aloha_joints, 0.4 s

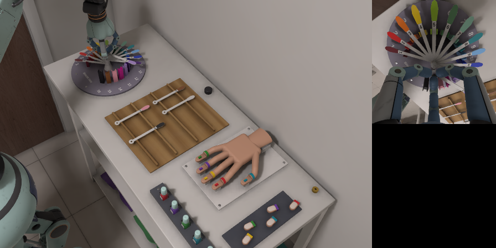R joints -32 43 84 -7 46 92, 480 302 880, 2 -1 -100, 57 -82 2, 10, tips 0 -13 133, 11 7 133, -11 6 133. Torso joints 281. Base. Camera 78 -766 1829, 37 52 -77, 82 -57 0
[-0.553, 0.751, 1.471, -0.125, 0.802, 1.603, 0.07, 0.000, -0.013, 0.133, 0.011, 0.007, 0.133, -0.011, 0.006, 0.133, 0.281, 0.000, 0.000, 0.000]

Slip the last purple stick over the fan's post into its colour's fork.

[-0.552, 0.766, 1.471, -0.126, 0.785, 1.605, 0.00, 0.000, -0.011, 0.131, 0.007, 0.004, 0.130, -0.007, 0.004, 0.130, 0.281, 0.000, 0.000, 0.000]
